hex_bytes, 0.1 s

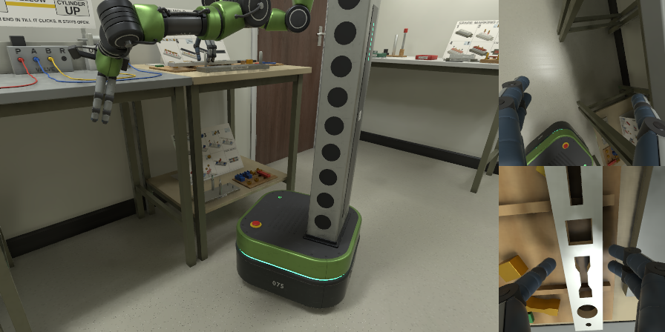R -196 76 1406, 0 100 0, 68 0 -73, 67, tips 0 -43 145, 12 42 147, -12 41 147. L -382 152 781, -42 90 15, -35 -31 88, 126, tips 0 75 145, 12 -74 147, -12 -74 147. Base. Camera 974, 0 39 92, 100 -1 0

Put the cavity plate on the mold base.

801800819800800800771800800800800800800800800800800800800800800800000800800800800800800800800800800800800
